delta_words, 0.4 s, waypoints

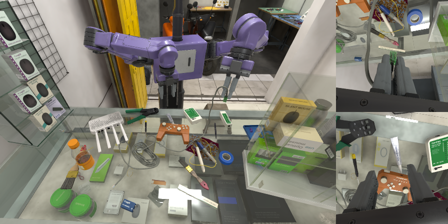R -7 444 622, -1 100 0, 96 1 29, 50. L 208 322 449, -20 91 -37, 88 1 -48, 10. Base. Camera 1608, 0 67 74, 100 1 0

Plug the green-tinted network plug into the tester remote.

R right 98 down 40 away 21 tipaway 0 open 10 L right 32 up 9 near 14 cw 2 close 10 B500500500
